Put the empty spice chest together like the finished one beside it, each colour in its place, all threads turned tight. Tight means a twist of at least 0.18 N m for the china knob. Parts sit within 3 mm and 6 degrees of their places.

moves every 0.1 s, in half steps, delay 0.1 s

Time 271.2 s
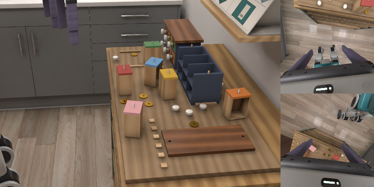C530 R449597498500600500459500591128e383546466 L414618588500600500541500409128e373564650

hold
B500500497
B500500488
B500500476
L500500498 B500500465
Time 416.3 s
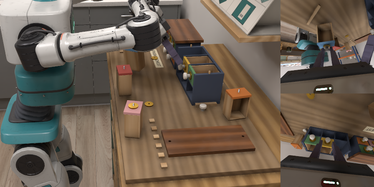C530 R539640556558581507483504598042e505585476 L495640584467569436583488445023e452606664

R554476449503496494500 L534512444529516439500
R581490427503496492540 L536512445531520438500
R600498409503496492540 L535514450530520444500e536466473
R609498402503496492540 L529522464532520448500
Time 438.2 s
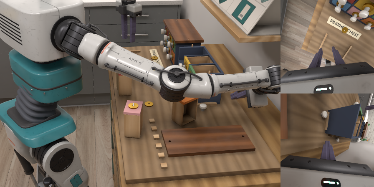C530 R588665530480568571491427568000e527621471 L489656637500600500567500426041e416593656

R490500567
R492500568
R490500567
R490500569
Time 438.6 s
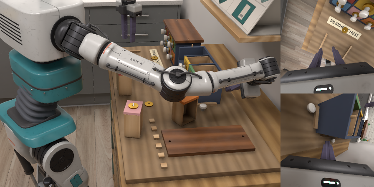C530 R586665545479568570491427568000e528623475 L489656637500600500567500426041e416593656

R492500570
R492500568
R491500565
R491500563
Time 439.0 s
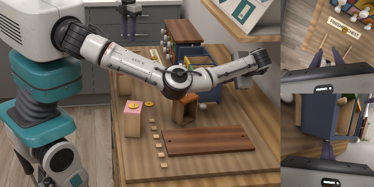C530 R583665560479568570491427568000e529625482 L489656637500600500567500426041e416593656

R495500552
R497502538
R497500524
R498498512
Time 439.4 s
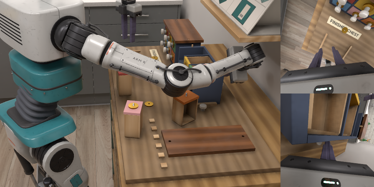C530 R582665569479568571492427568000e530626487 L489656637500600500567500426041e416593656

R499500504
hold
hold
hold
hold
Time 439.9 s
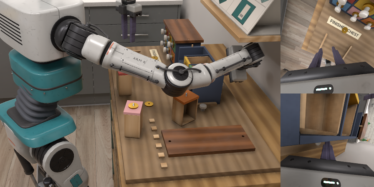C530 R582665570480568571491427568000e530626487 L489656637500600500567500426041e416593656

R500504500
R502510500500500498500
R502516500
R500518498
R500516498
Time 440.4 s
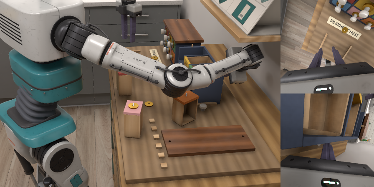C530 R582667570480568571491427567000e529628487 L489656637500600500567500426041e416593656

R500512500
hold
R500502500
R500500498
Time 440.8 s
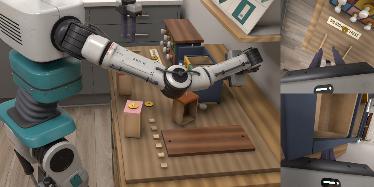C530 R582670570480568571491427567000e529628487 L489656637500600500567500426041e416593656

R501500492
R503500482
R504500472
R505500462
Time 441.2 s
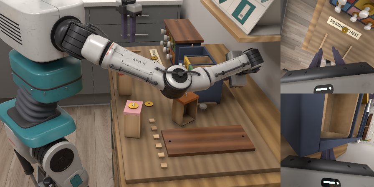C530 R583670567480568571491427567000e529628485 L489656637500600500567500426041e416593656

R506500454
R505502448
R505502448
R508502447498500500500
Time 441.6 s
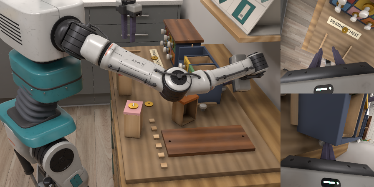C530 R584669557480568571491427567000e528627480 L489656637500600500567500426041e416593656

R508502447
R508502447
R506502446
R508502447
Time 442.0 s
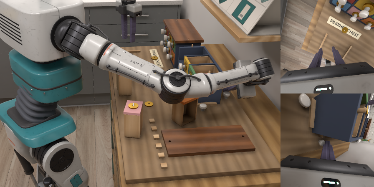C530 R586669545481568571491427568000e527626475 L489656637500600500567499426041e416593656

R507502449
R507502449
R505502448
R507502449
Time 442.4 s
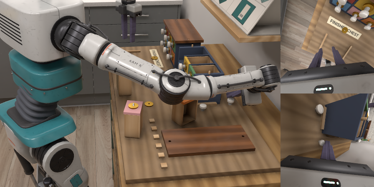C530 R587669534480568571491427567000e527624472 L489656637500600500567499426041e416593656

R507502451
R506502460
R504502470
R503502482
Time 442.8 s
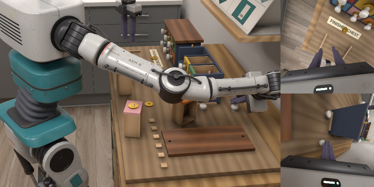C530 R588669525480568571491427568000e527622471 L489656637500600500567500426041e416593656

R503502492
hold
hold
R500502500
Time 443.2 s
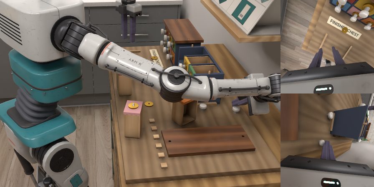C530 R589669523480568571491427568000e527622472 L489656637500600500567500426041e416593656

hold
hold
hold
Re501488494
Re501480490
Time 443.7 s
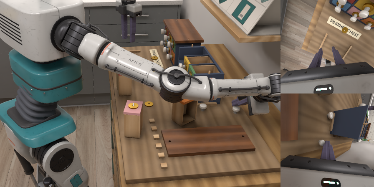C530 R589669523480568571491427568000e527621471 L489656637500600500567500426041e416593656

hold
Re503482494
hold
Re503480494
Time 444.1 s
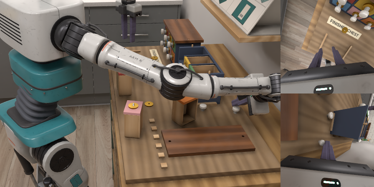C530 R589669523480568571491427568000e527617470 L489656637500600500567500426041e416593656

hold
Re503482496
hold
Re502484498
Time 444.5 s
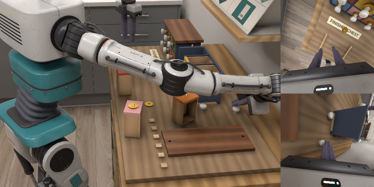C530 R589669523480568571491427568000e528614469 L489656637500600500567500426041e416593656

Re506478501
hold
Re502482500
hold
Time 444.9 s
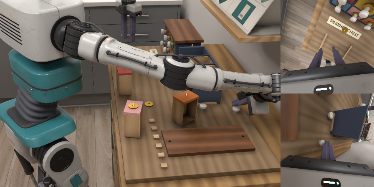C530 R589669523480568571491427567000e528610469 L489656637500600500567500426041e416593656

Re504484503
hold
Re503480505
hold
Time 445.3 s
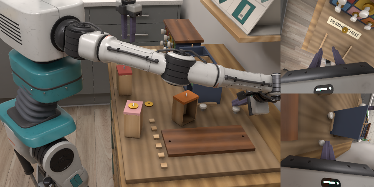C530 R589669523480568571491427567000e529607470 L489656637500600500567500426041e416593656

Re505484507
hold
hold
hold
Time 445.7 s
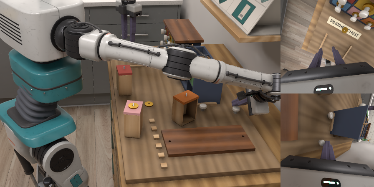C530 R589669523480568571491427568000e529605471 L489656637500600500567500426041e416593656

R500498502
R496490501
R481472503
R463458503
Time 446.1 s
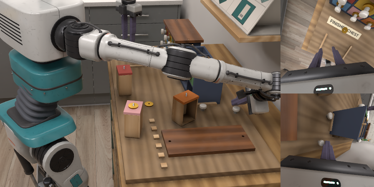C530 R587667523480568570491427568000e528602467 L489656637500600500567500426041e416593656

R439448499
R422442497
R404438496
R386434494
